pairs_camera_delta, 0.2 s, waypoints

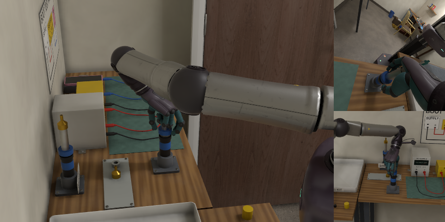R -7 50 1248, -3 86 50, 96 16 -22, 45, tips 16 17 124, 24 77 126, 6 77 125, -10 41 63, -22 40 55. Camera 779, 1 -88 -48

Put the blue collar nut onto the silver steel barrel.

position x=+0 y=+0 z=-1 rotation rx=+4.1 ry=-27.3 rz=-14.0 grip=-1 thumb thumb_x=-1 thumb_y=+0 thumb_z=+0 index index_x=+0 index_y=+0 index_z=+0 middle middle_x=+0 middle_y=+0 middle_z=+0 ring ring_x=+0 ring_y=+0 ring_z=+1 little little_x=+1 little_y=+0 little_z=+2
